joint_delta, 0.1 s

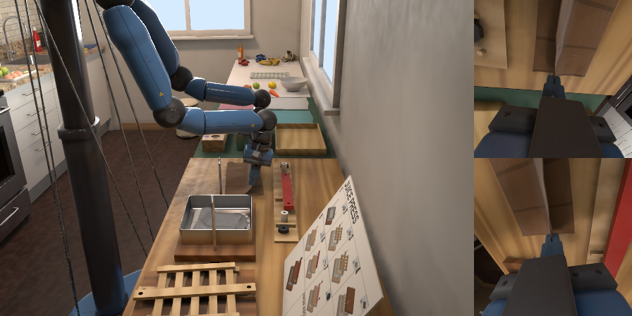R joints -11 12 72 4 -95 -70, 453 -125 53, -20 3 -98, 97 -15 -20, 2. L joints -11 19 62 0 -92 -88, 494 134 53, -18 3 -98, -97 15 19, 2. Torso joints 842. Base. Camera 232 -1426 709, 12 91 -40, 99 -14 -3

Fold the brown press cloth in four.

R508539413503534489498 L501545399500545499498 B500500500
